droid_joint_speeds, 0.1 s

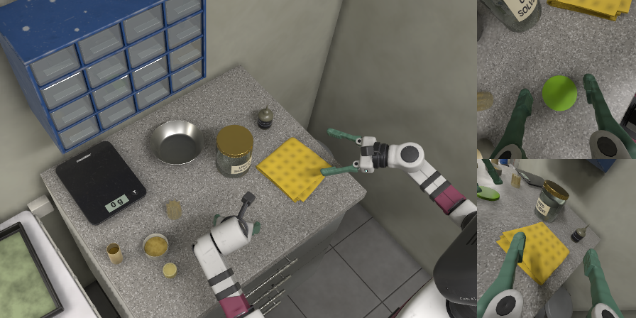R joints 7 31 82 -88 42 -84, 527 -237 104, 76 56 -33, 64 -73 24, 100. L joints 28 7 81 -151 82 -39, 528 69 39, 36 -40 -84, -75 -67 0, 88. Torso joints 825. Camera 104 469 1268, 40 -36 -84, -61 -79 5

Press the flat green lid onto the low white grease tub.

[0.00, 0.00, -0.01, 0.00, 0.00, 0.00, 0.00, -0.05, -0.02, -0.16, -0.01, -0.18, -0.11, 0.12, 0.000]
